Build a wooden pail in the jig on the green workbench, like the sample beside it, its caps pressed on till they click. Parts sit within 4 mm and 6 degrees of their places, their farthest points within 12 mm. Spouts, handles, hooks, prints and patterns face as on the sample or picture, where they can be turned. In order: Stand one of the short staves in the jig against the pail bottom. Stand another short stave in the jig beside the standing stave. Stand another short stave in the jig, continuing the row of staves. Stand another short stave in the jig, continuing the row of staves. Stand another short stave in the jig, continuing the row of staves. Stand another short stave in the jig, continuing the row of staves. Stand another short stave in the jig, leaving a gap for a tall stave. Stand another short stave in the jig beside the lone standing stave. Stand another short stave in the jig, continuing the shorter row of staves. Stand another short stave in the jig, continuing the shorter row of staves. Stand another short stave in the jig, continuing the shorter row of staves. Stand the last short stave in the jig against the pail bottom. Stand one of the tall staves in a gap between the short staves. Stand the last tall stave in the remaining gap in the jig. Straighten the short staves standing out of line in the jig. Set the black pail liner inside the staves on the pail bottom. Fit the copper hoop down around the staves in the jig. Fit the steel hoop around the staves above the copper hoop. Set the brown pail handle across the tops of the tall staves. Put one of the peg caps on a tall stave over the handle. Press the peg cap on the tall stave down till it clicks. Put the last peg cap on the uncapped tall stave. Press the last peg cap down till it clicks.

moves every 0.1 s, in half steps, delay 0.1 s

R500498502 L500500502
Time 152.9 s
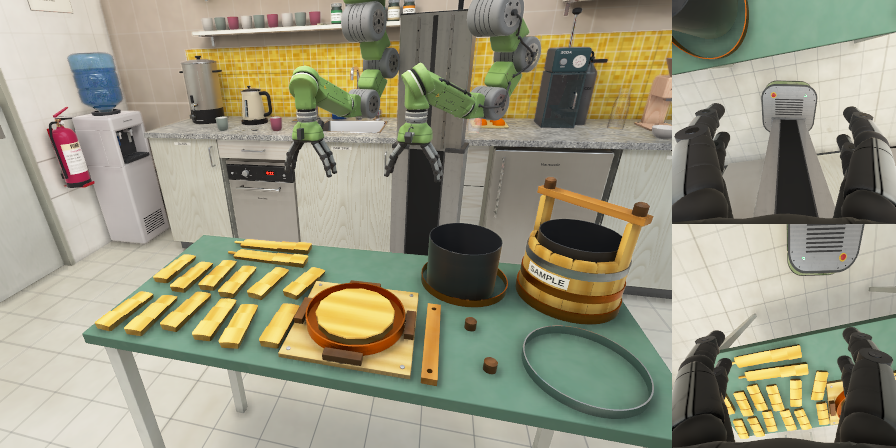C525 R476587536500600500590500457126t518426647i518574647m482574647r482426647e521547594 L553587517500600500410500543126t518574647i518426647m482426647r482574647e616545556

L500496502498490500500
L500490502496474501500
R502500502 L498484500493454504500
L496480501489436506500
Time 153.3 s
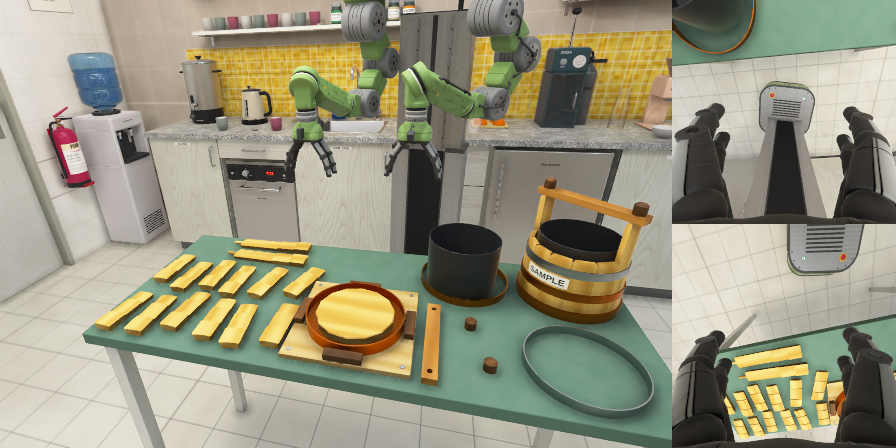C525 R476587536500600500590500457126t518426647i518574647m482574647r482426647e521547594 L553586517500600498405500532126t518574647i518426647m482426647r482574647e616545556

L497476503488424509500
L498474502488418511500
L496474501488416513500e506506501
L496476501489416515500e506502501
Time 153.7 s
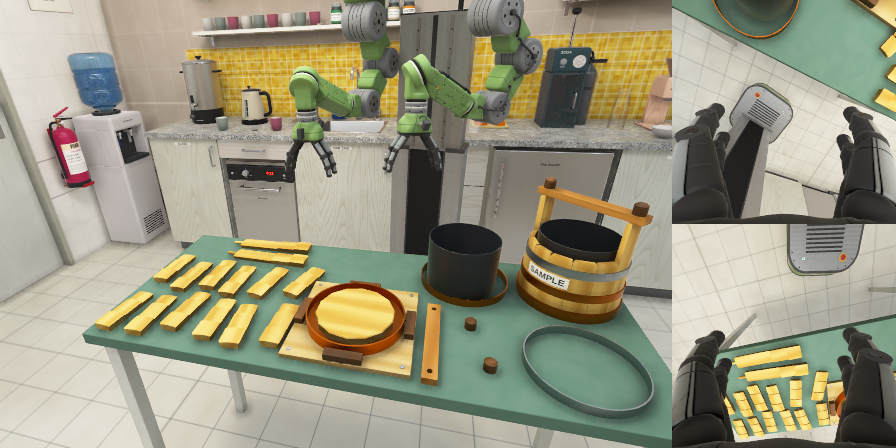C525 R477587536500600500590500457126t518426647i518574647m482574647r482426647e522547594 L552581516496599488403494477126t518574647i518426647m482426647r482574647e617548556

L497476503490418519500e508500500
L497474503490418521500e506504499
L496474501491418523500e504502499
Re500498500 L496476501493420524500e503504497
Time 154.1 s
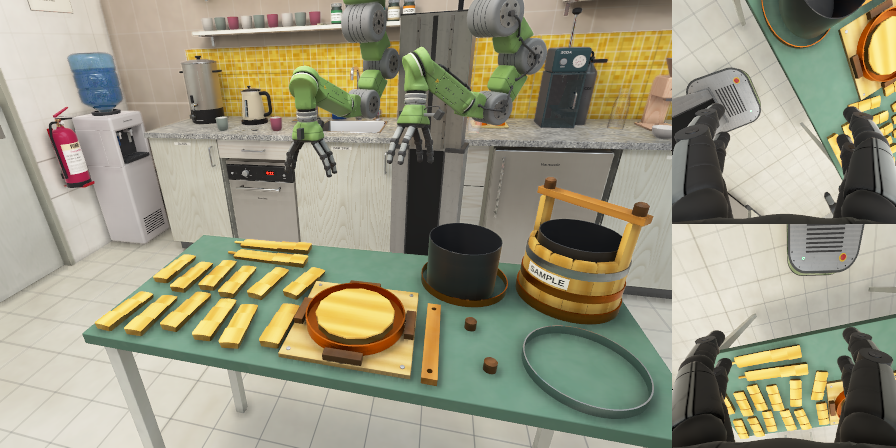C525 R477587536500600500590500457126t518426647i518574647m482574647r482426647e521547594 L551575516493597477435478427126t518574647i518426647m482426647r482574647e619549556

L496476501493420526500e503502497
L497474503494420528500
L497474503492422530500e505500497
Re500498500 L496474501493422534500e503502497
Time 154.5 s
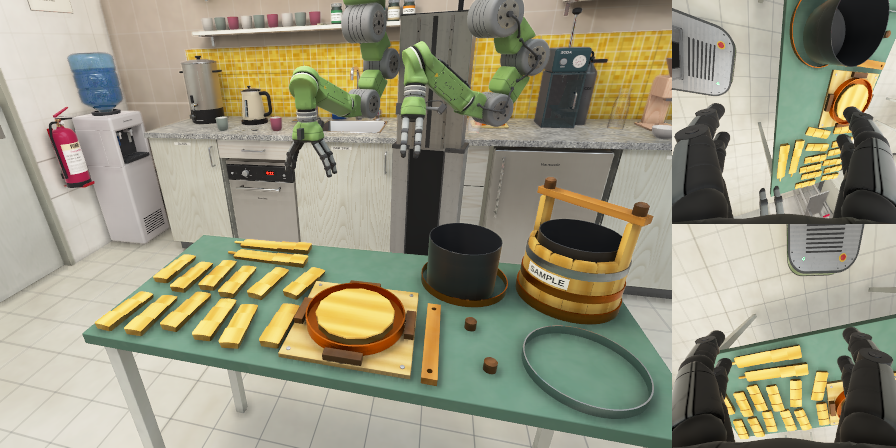C525 R477587536500600500590500457126t518426647i518574647m482574647r482426647e521547594 L550570516490594467491466406126t518574647i518426647m482426647r482574647e620549556

Re500496500 L496474501496422536500e502504498
L496476501496424538500
L502500502500500500500
hold
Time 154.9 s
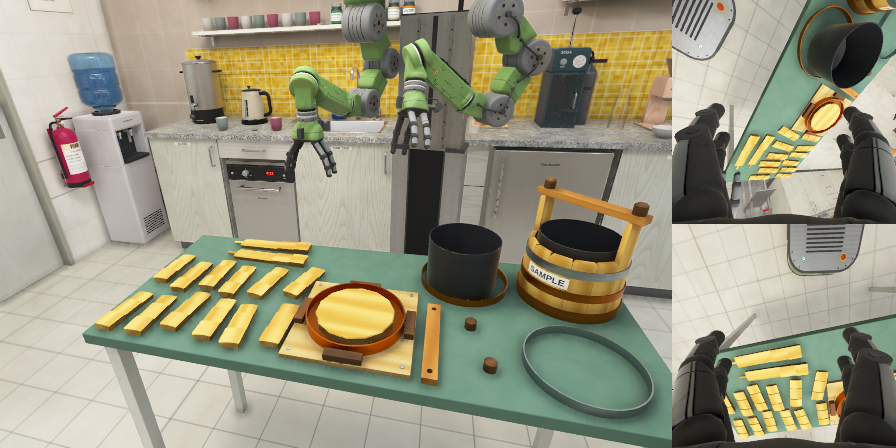C525 R476587536500600500590500457126t518426647i518574647m482574647r482426647e522547594 L549567516488592462525465409126t518574647i518426647m482426647r482574647e620550555

hold
L500498500500500500500
hold
hold
L507496494501492504500
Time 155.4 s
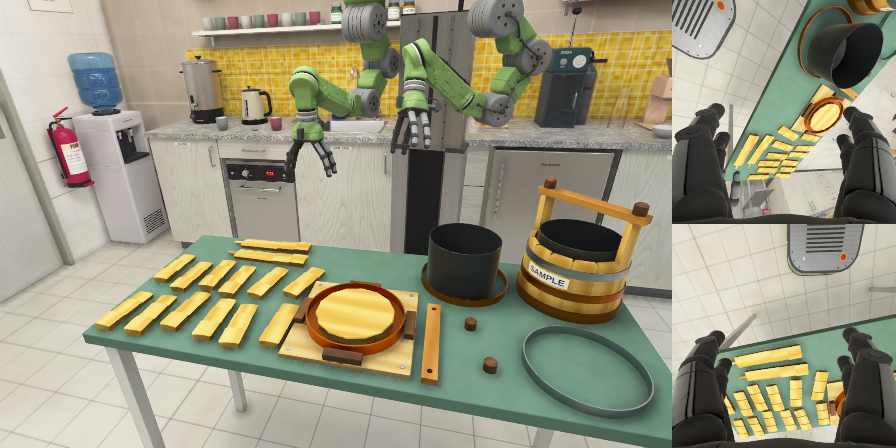C525 R476587536500600500590500457126t518426647i518574647m482574647r482426647e522547594 L549567516488592462525465410126t518574647i518426647m482426647r482574647e620550555

L515492484502484510500
L528486467504470518500
L539482455505456523500
L547476443508444529500e504506518
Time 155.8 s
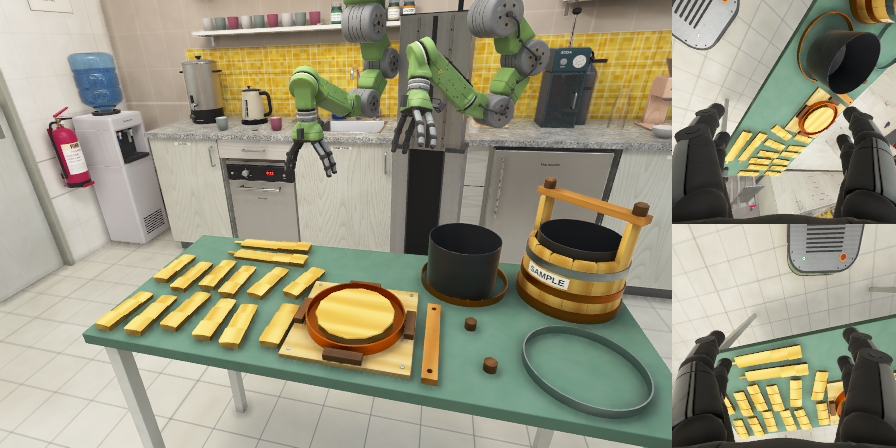C525 R476587536500600500590500457126t518426647i518574647m482574647r482426647e522547594 L552565512487591462538469413126t518574647i518426647m482426647r482574647e621551556

L502500502500500500500e500500500
hold
R500500502
hold
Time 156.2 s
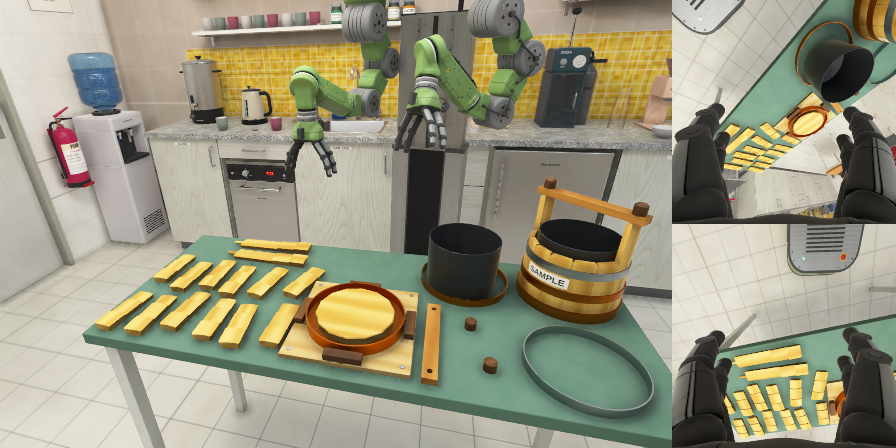C525 R477587536500600500590500457126t518426647i518574647m482574647r482426647e522547594 L554565510486591462547472416126t518574647i518426647m482426647r482574647e621552557

hold
hold
hold
R497502503500498502500
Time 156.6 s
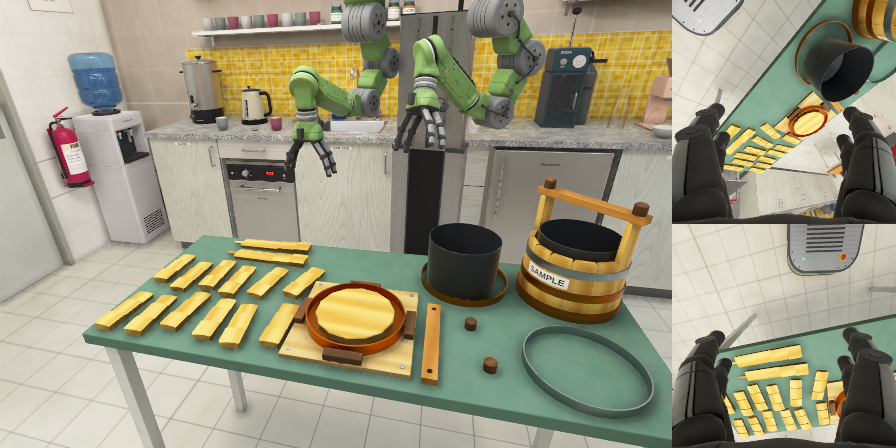C525 R476587536500600500590500457126t518426647i518574647m482574647r482426647e521546594 L554565510486591462547472416126t518574647i518426647m482426647r482574647e621552557

R489502505501494506500
R479502507502492510500
R472502510505488513500
R464502512505484515500
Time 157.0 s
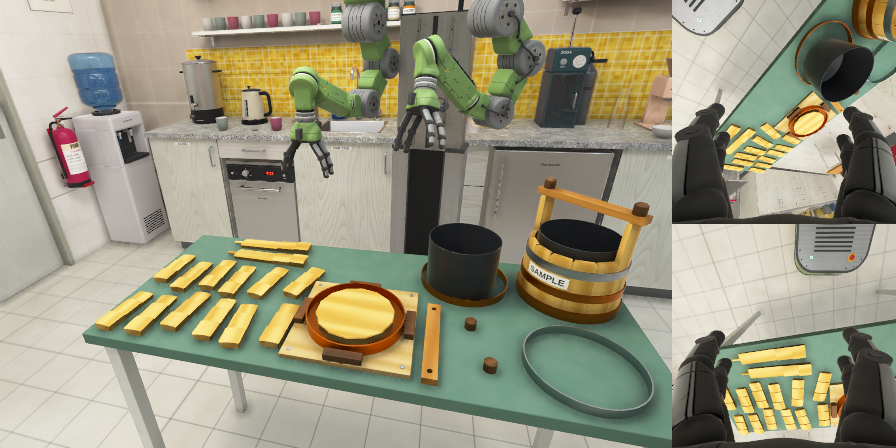C525 R473587537495600501592505461126t518426647i518574647m482574647r482426647e521547594 L554565510486591462547472416126t518574647i518426647m482426647r482574647e621552557

R456502514508482519500
R448500516509478523500
R440498515512474526500
R432494515515470530500
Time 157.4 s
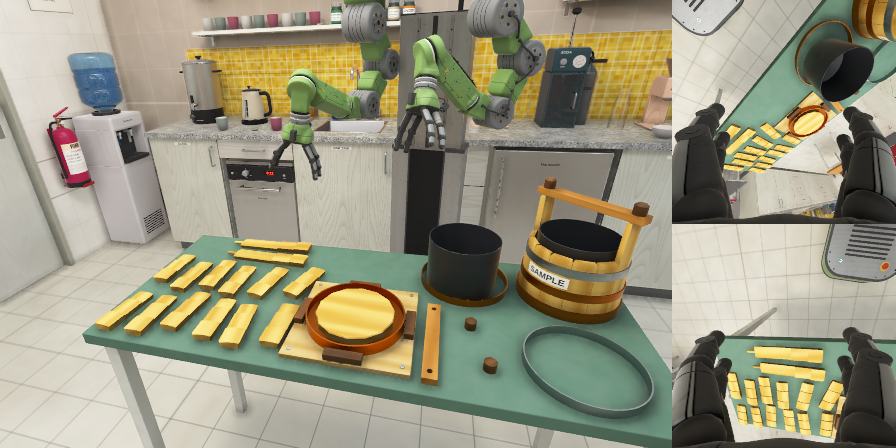C525 R462588540481598506595520476126t518426647i518574647m482574647r482426647e521548594 L554565510486591462547472416126t518574647i518426647m482426647r482574647e621552557

R426490516518468533500e500504502
R421482515518466537500e503502503
R417476514523462538500e502504502
R414470511527458539500e500506500
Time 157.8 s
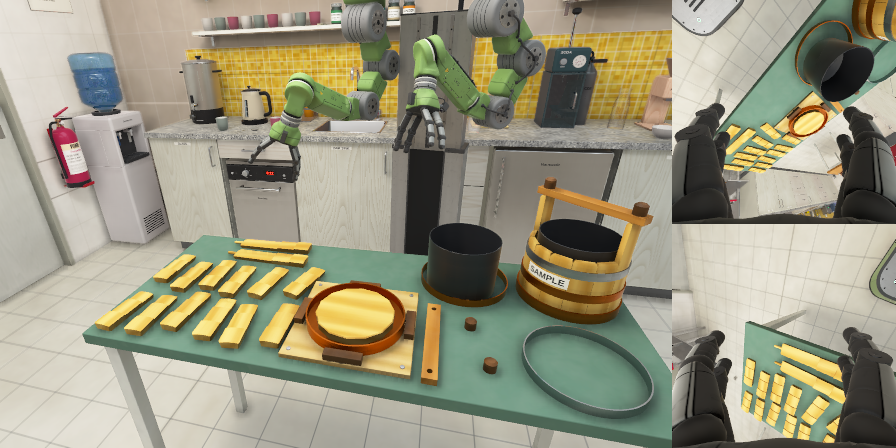C525 R446585543456589510590544503126t518426647i518574647m482574647r482426647e521549593 L554565510486591462547472416126t518574647i518426647m482426647r482574647e621552557

R413462507532456542500
R413454503536456543500
R413444497539454547500
R418436489543452548500
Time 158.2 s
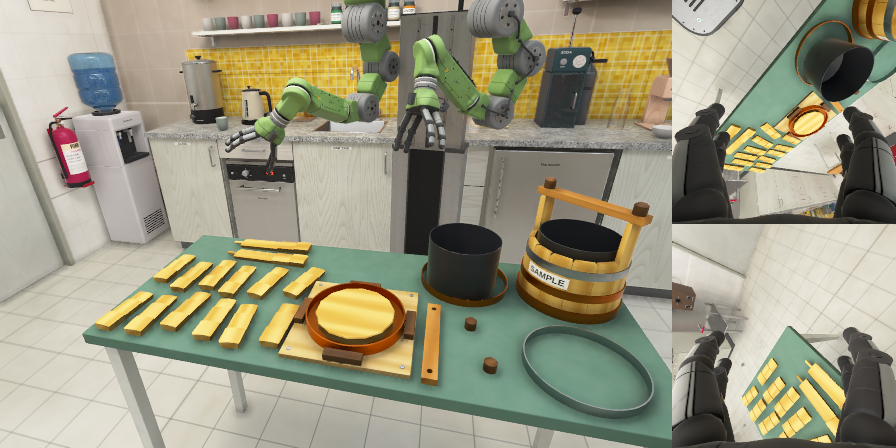C525 R426576544430570511568561541126t518426647i518574647m482574647r482426647e520550593 L554565510486591462547472416126t518574647i518426647m482426647r482574647e621552557

R426430481548452549500
R435426473552452550500
R443422463557452553500
R455420453559452555500
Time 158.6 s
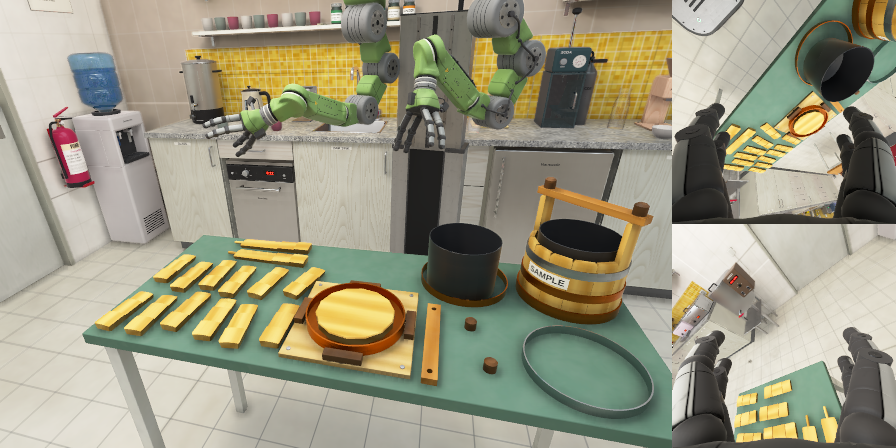C525 R410561539408539502525555580126t518426647i518574647m482574647r482426647e520552592 L554565510486591462547472416126t518574647i518426647m482426647r482574647e621552557

R469420443562452556500
R483426434566454557500
R497432429569454561500
R510442424569456561500e498510500
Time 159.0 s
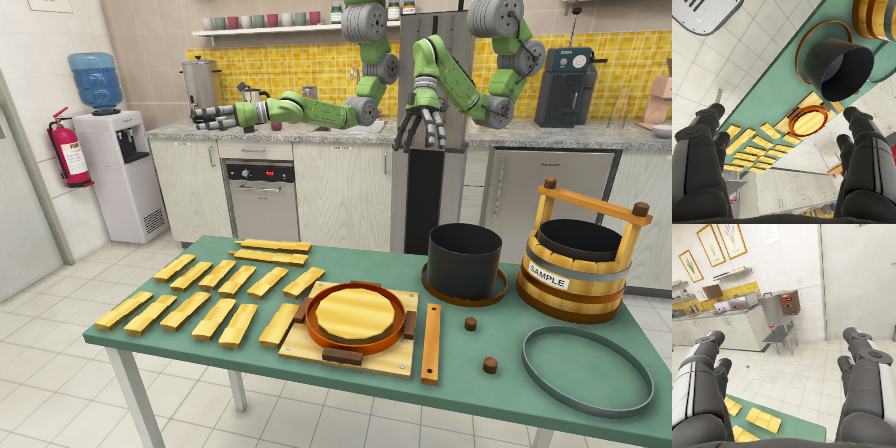C525 R403544526402504480480513597126t518426647i518574647m482574647r482426647e519553592 L554565510486591462547472416126t518574647i518426647m482426647r482574647e621552557

R522454423571458562500e498512500
R529466426574462566500e496510499
R533476435575464570500e494506499
R535488443575466571500e491502498
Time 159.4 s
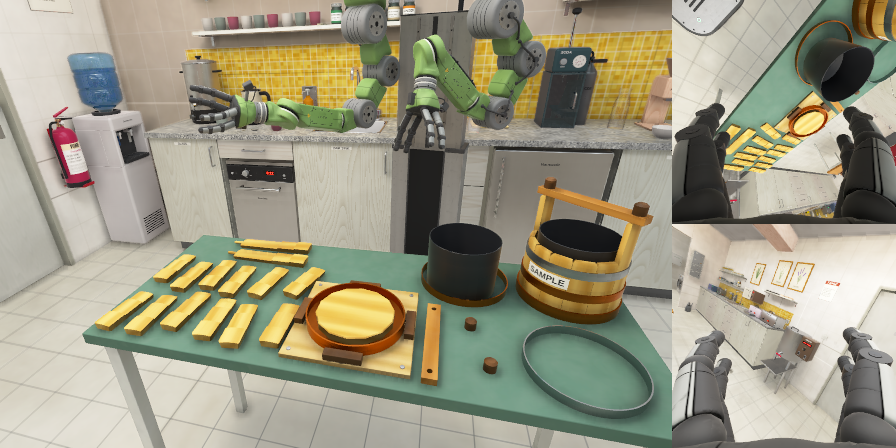C525 R408534509416481449463451579126t518426647i518574647m482574647r482426647e518555592 L554565510486591462547472416126t518574647i518426647m482426647r482574647e621552557

R532494452572470574500e487500495 L500498502
R530490461564472578500e479496490
R527494465560474579500e473492488
R526494470557474580500e464488485
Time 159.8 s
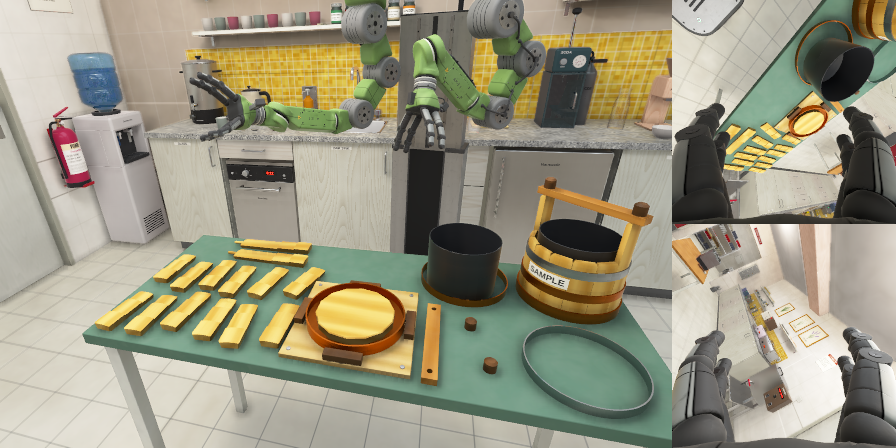C525 R415533498442475422491407536126t518426647i518574647m482574647r482426647e515555591 L554564510486591462547472416126t518574647i518426647m482426647r482574647e621552557

R525498472552472579500e457486483
R523502476549468575500e451480482
R520508481548466571500e447476483
R518516490548466567500
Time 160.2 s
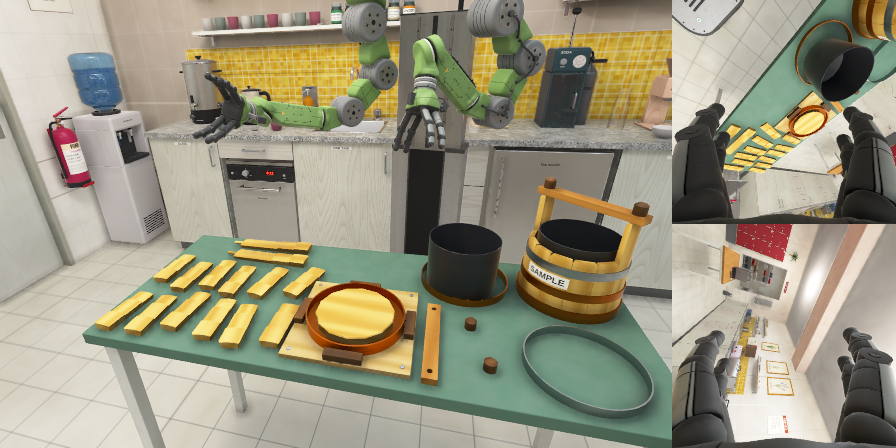C525 R421533492472483405541409504126t518426647i518574647m482574647r482426647e507552588 L554564510486591462547472416126t518574647i518426647m482426647r482574647e621552557

R514524499545466564500
R512530510546466560500
R507532521545466554500
R501536533544466550500
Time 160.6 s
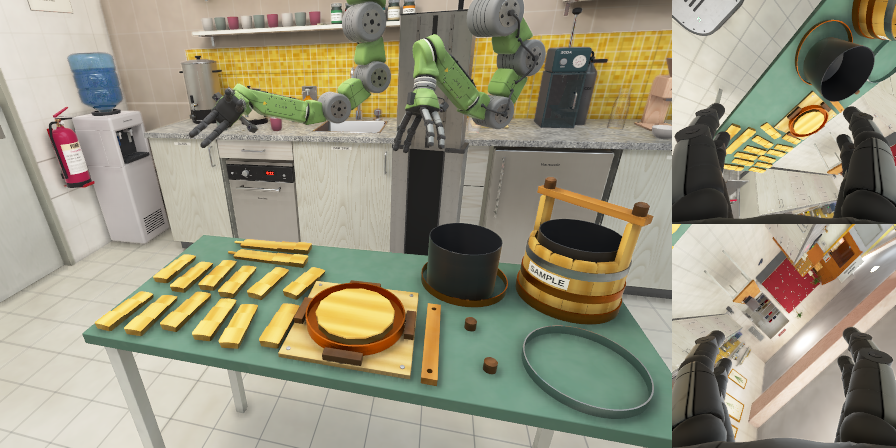C525 R424540492498509400577437493126t518426647i518574647m482574647r482426647e496548584 L554564510486591462547472416126t518574647i518426647m482426647r482574647e621552557

R497538542541468546500
R495536550541468544500
R492532555540470540500
R487528562538472535500
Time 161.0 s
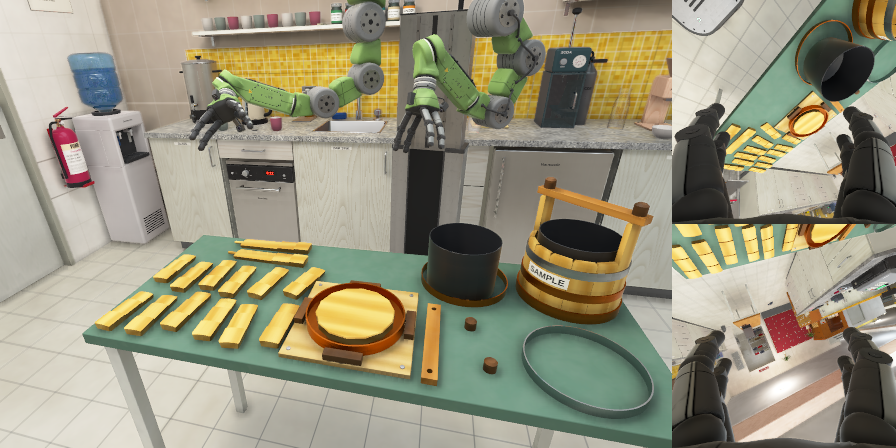C525 R423549501512539409595468499126t518426647i518574647m482574647r482426647e487543583 L554564510486591462547472416126t518574647i518426647m482426647r482574647e621552557

R488526564536472531500
R486520565533474528500
R485516563530476524500
R485512561529478522500
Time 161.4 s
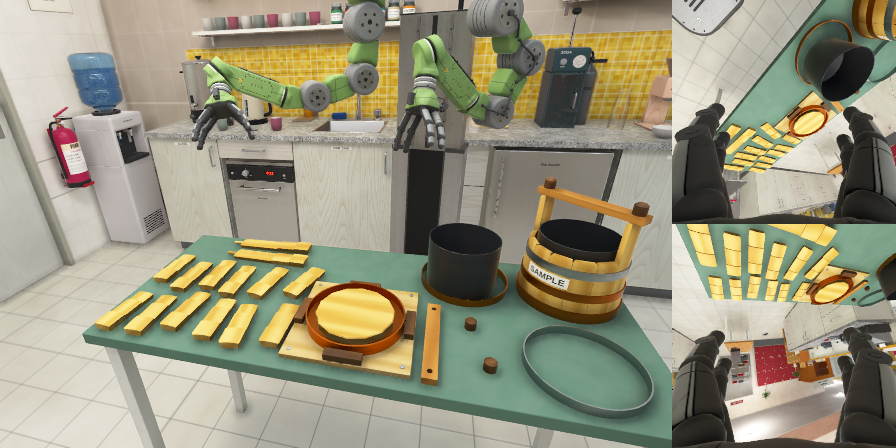C525 R419555515517563424599488512126t518426647i518574647m482574647r482426647e480538583 L554564510486591462547472416126t518574647i518426647m482426647r482574647e621552557

R488510556527480519500
R489506552522482516500
R491504545519486512500
R492500539514488509500
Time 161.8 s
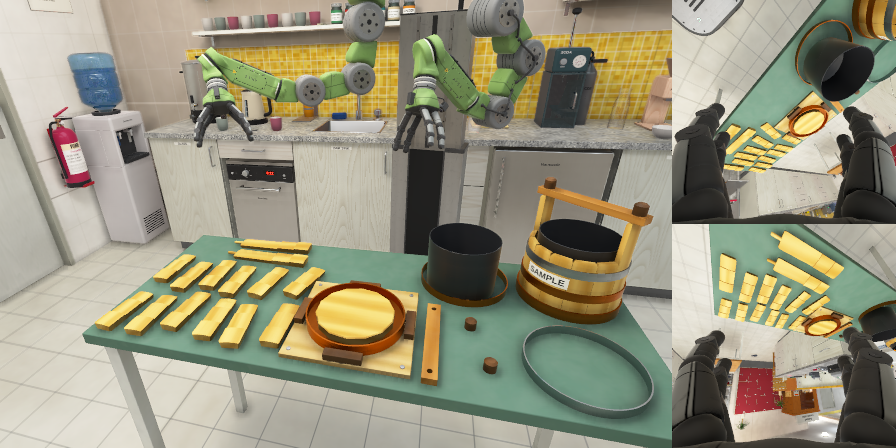C525 R416558527518577439597498525126t518426647i518574647m482574647r482426647e476533584 L554564510486591462547472416126t518574647i518426647m482426647r482574647e621552557

R494500530511492506500
R496498521509494504500
R501498512505496503500
hold
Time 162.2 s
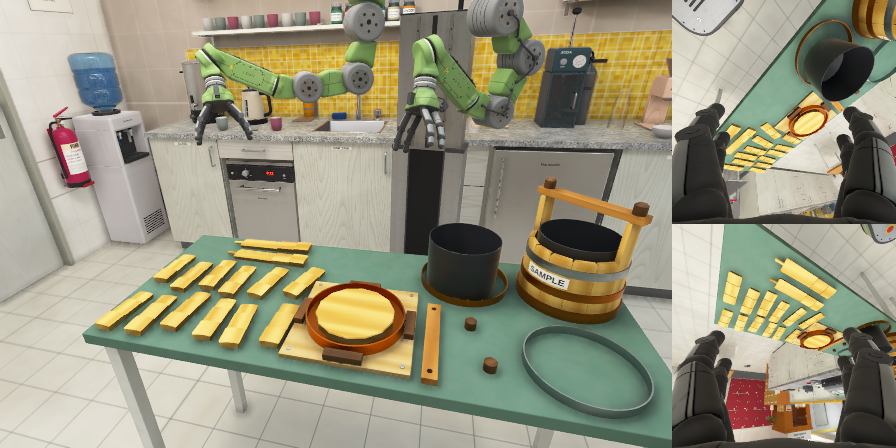C525 R414558533518582446595499530126t518426647i518574647m482574647r482426647e475530584 L554564510486591462547472416126t518574647i518426647m482426647r482574647e621552557

hold
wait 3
R504496501
R506496501
hold
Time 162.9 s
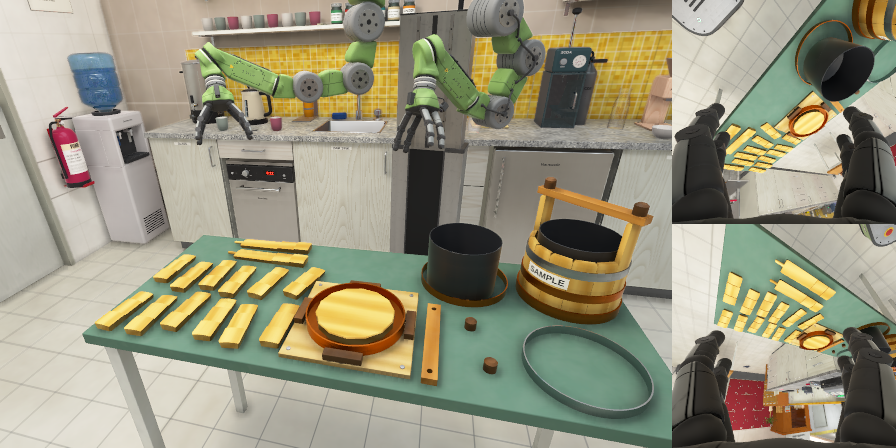C525 R414558533518582446595500531126t518426647i518574647m482574647r482426647e475530584 L554564510486591462547472416126t518574647i518426647m482426647r482574647e621552557

hold
hold
L510496492501490506500
L522490479503480512500
L535484462506464519500e499502513
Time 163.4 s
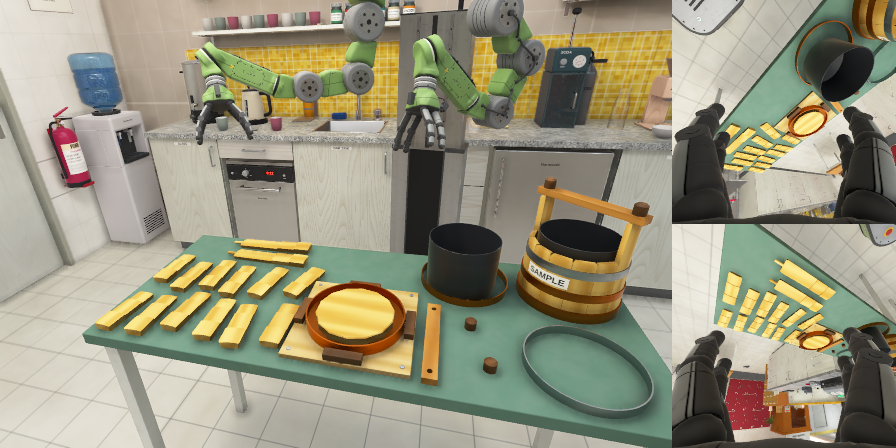C525 R415558533518582446595500531126t518426647i518574647m482574647r482426647e475530584 L554564509485591462549473417126t518574647i518426647m482426647r482574647e621552557

L544480449508452525500e495500515
L548478446510448528500e490500512
L546478449510450526500e486500509
L536482459507460521500e487498505
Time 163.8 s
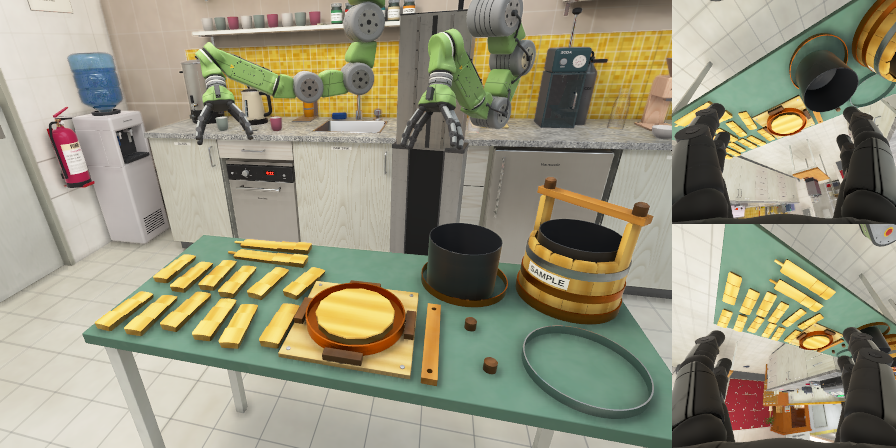C525 R415558533518582446595500531126t518426647i518574647m482574647r482426647e475530584 L562561500482591462575488435126t518574647i518426647m482426647r482574647e620552560

L525488472503474514500e490498502
L513494487502486508500
hold
hold
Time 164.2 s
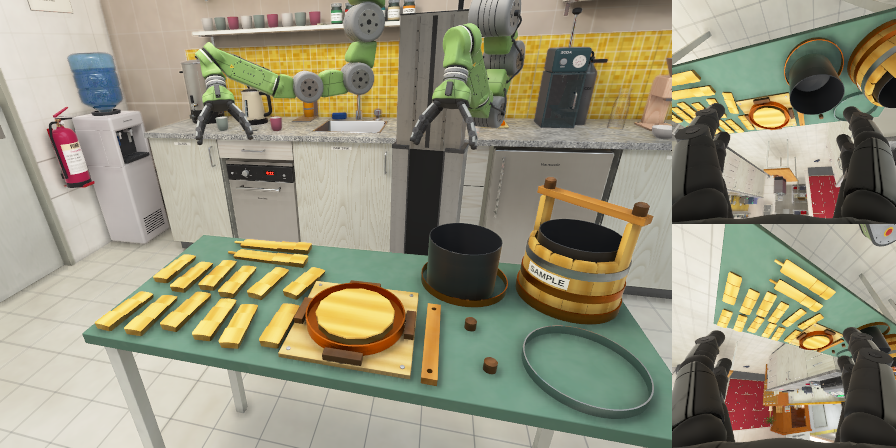C525 R415558533518582446595500531126t518426647i518574647m482574647r482426647e475530584 L567558493479590462588500453126t518574647i518426647m482426647r482574647e618552561

hold
L504500501
B502498501
B509492505
B520484510
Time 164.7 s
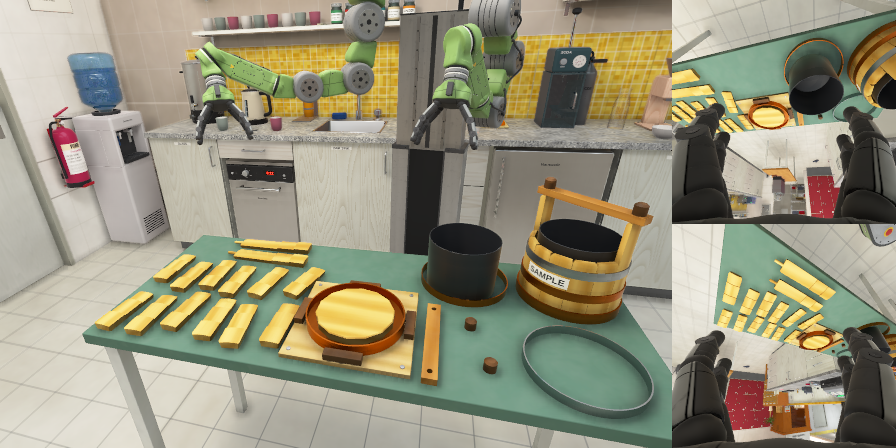C525 R415558533518582446595500531126t518426647i518574647m482574647r482426647e475530584 L567558493479590461588500453126t518574647i518426647m482426647r482574647e618552561

B530475516
R488508492502500500500 B538468520
B545463523
B549461525
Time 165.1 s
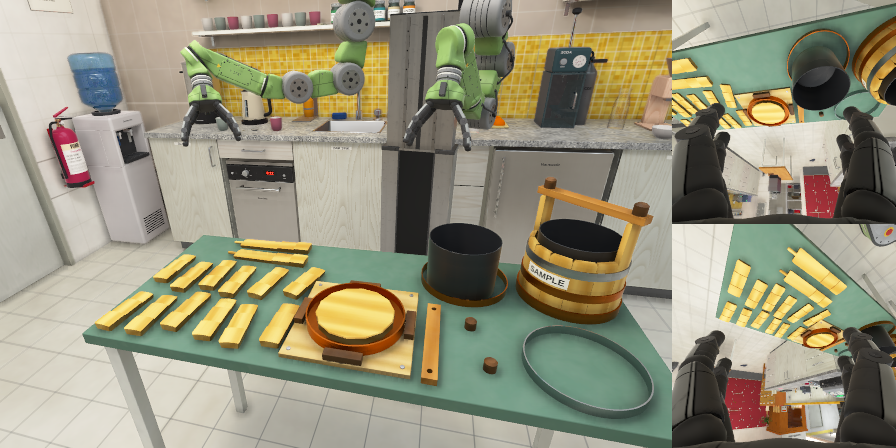C525 R406557520519582447594500535126t518426647i518574647m482574647r482426647e462530574 L560558487480590460590501457126t518574647i518426647m482426647r482574647e606552556

B551459526
B550460526
B547462525
B540467522
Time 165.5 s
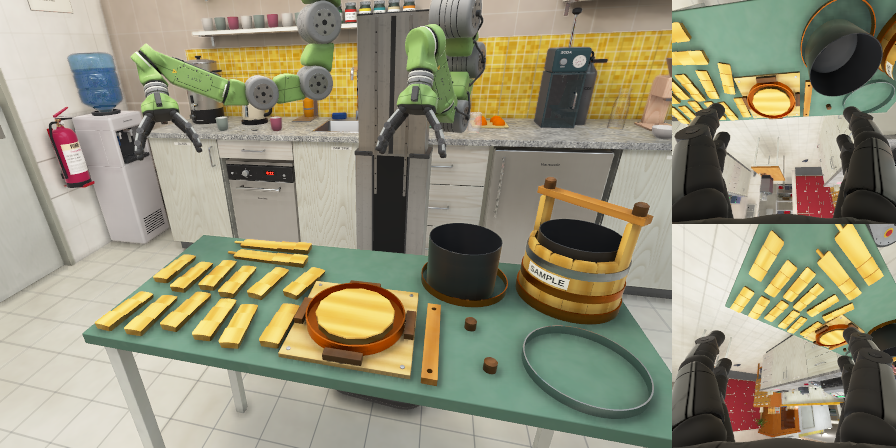C525 R385558495524583449591500542126t518426647i518574647m482574647r482426647e439530553 L541558473484590459593500464126t518574647i518426647m482426647r482574647e584552546

B533473518
B525480513
B515488508
hold
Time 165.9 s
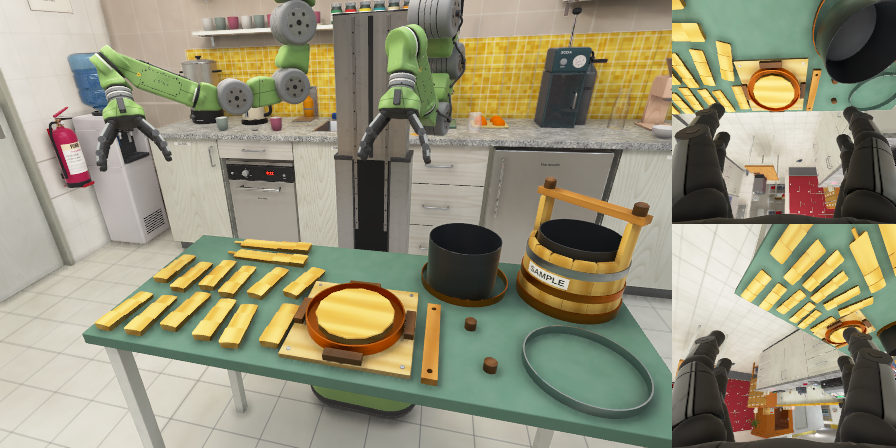C525 R374558476527583450588499547126t518426647i518574647m482574647r482426647e425530538 L531558463487590459595500469126t518574647i518426647m482426647r482574647e570552539

hold
hold
R503496503
hold
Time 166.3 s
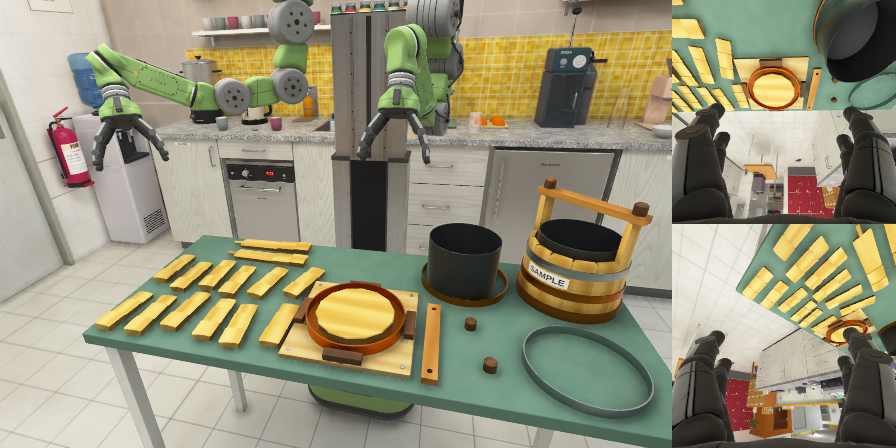C525 R374557475526583450588500547126t518426647i518574647m482574647r482426647e424530536 L531558463486590458595500470126t518574647i518426647m482426647r482574647e569552539

hold
hold
hold
hold
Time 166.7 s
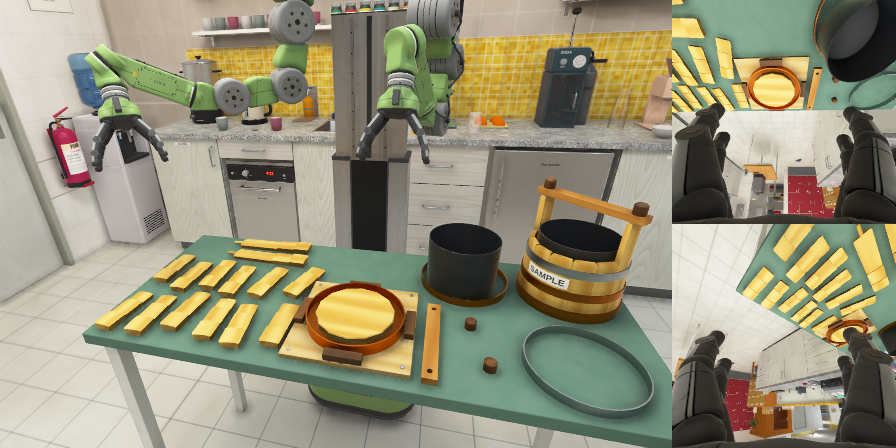C525 R373558474527583450588500547126t518426647i518574647m482574647r482426647e423530536 L530558462487590458595500470126t518574647i518426647m482426647r482574647e569552538

hold
R523506501504504499500t500502500i500499500m500499500r500501500 Lt500498500i500502500m500502500r500498500
R544522494510510498500t500507500i500493500m500493500r500507500 Lt500493500i500507500m500507500r500493500
R571540488516516497500t500512500i500488500m500488500r500512500 Lt500488500i500512500m500512500r500488500
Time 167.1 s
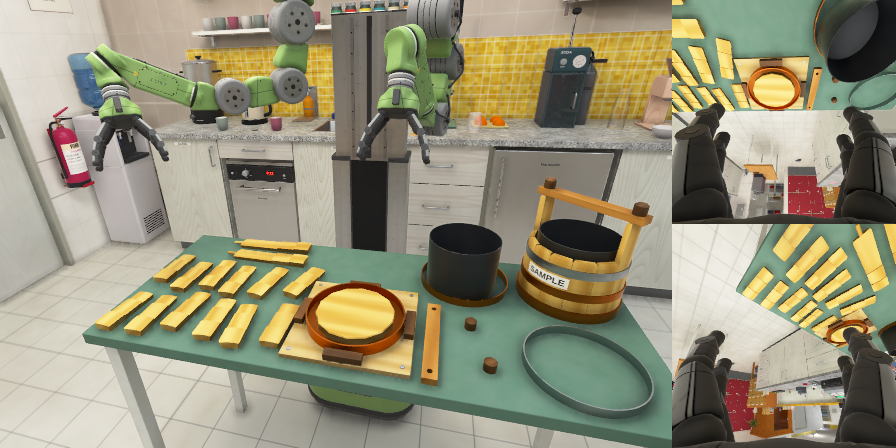C525 R375558475526583451589499546126t518426647i518574647m482574647r482426647e425531536 L531558463487590458595500470126t518574647i518426647m482426647r482574647e569552538

R593552484520522496500t500511500i500489500m500489500r500511500 Lt500489500i500511500m500511500r500489500
R609562484521526495500t500509500i500489500m500489500r500511500 Lt500491500i500511500m500511500r500489500
R617564484523528495500t500506500i500489500m500489500r500511500 Lt500494500i500511500m500511500r500489500
R617564484523528495500t500505500i500489500m500489500r500511500 Lt500495500i500511500m500511500r500489500
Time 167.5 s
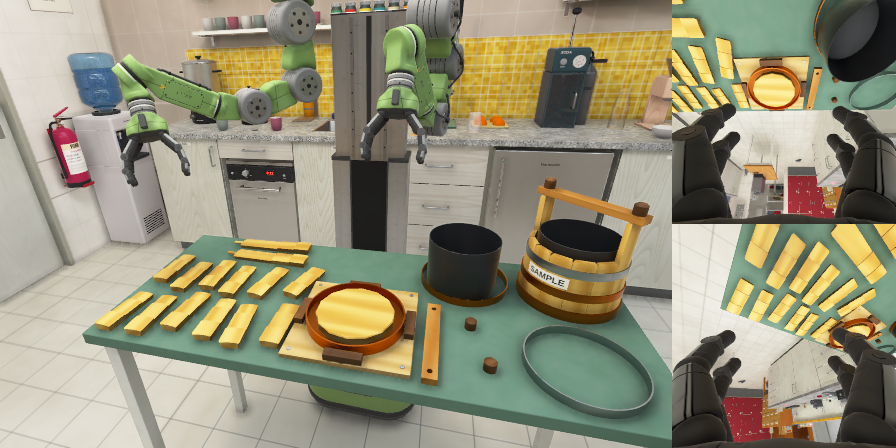C525 R392569472521588459595492531105t518439647i518561647m482561647r482439647e440539537 L530558462487590458595500470105t518561647i518439647m482439647r482561647e569552538

R615564483522528497500t500505500i500489500m500489500r500511500 Lt500495500i500511500m500511500r500489500
R613566483522530497500t500506500i500489500m500489500r500511500 Lt500494500i500511500m500511500r500489500
R613566483522530497500t500507500i500489500m500489500r500511500 Lt500492500i500511500m500511500r500489500
R615568483520530500500t500508500i500489500m500489500r500511500 Lt500492500i500511500m500511500r500489500
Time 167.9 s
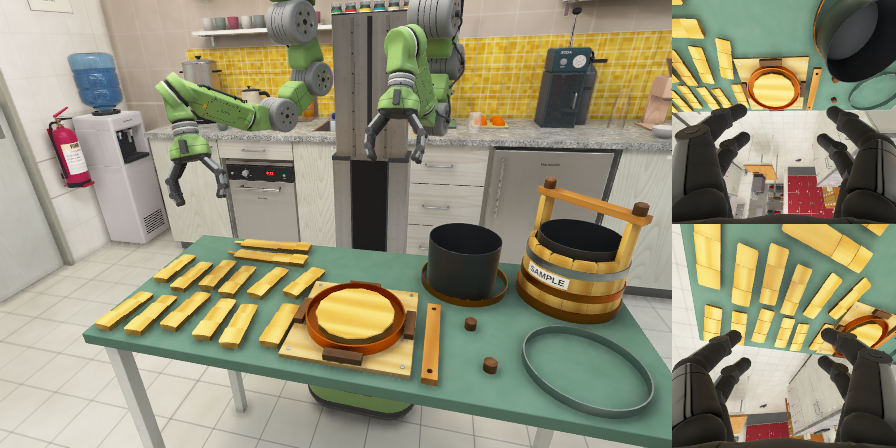C525 R416583468515594470599487508085t518446647i518548647m482548647r482452647e456546542 L531558462487590458595500470085t518554647i518452647m482452647r482548647e569552538

R615566483519530502500t500509500i500489500m500489500r500511500 Lt500491500i500512500m500512500r500488500
R613566483519530502500t500509500i500495500m500495500r500505500 Lt500491500i500512500m500512500r500488500
R613566485519532502500t500509500i500495500m500495500r500505500 Lt500491500i500512500m500512500r500488500
R613566483517532502500t500510500e516512490 Lt500490500i500506500m500506500r500494500
